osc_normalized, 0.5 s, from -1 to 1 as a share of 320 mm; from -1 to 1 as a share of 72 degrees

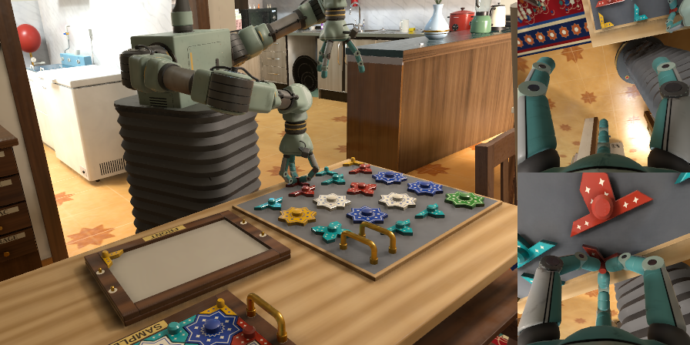R 418 -26 18, 0 0 -100, -97 -25 0, 10, tips 0 -14 131, 10 6 131, -11 7 131. L 420 245 299, 0 0 -100, 0 -100 0, 142, tips 0 82 147, 71 -41 147, -71 -41 147. Base. Camera 1006 -1123 507, -51 79 -34, 85 53 -6

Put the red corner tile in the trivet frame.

[0.002, -0.103, 0.119, -0.001, 0.001, -0.106, 1.00, 0.000, 0.006, -0.005, -0.011, -0.006, -0.009, 0.010, -0.006, -0.007, 0.001, 0.001, 0.000, 0.000, 0.000, 0.000, -1.00, 0.000, 0.000, 0.000, 0.000, 0.000, 0.000, 0.000, 0.000, 0.000, 0.000, 0.000, 0.000]
